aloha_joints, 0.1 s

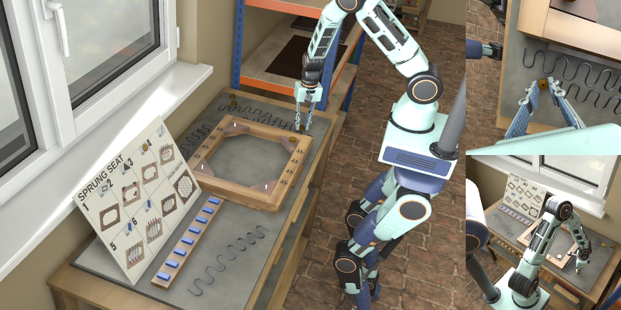R joints -6 44 -27 122 47 25 2, 413 -123 39, 0 -1 -100, 87 49 0, 24. Torso joints 410. Base. Camera 125 1468 1070, 27 -75 -60, -93 -38 5
[-0.100, 0.760, -0.472, 2.122, 0.812, 0.440, 0.038, 0.18, 0.410, 0.000, 0.000, 0.000]

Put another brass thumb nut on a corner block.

[-0.114, 0.743, -0.490, 2.127, 0.799, 0.454, 0.050, 0.13, 0.410, 0.000, 0.000, 0.000]
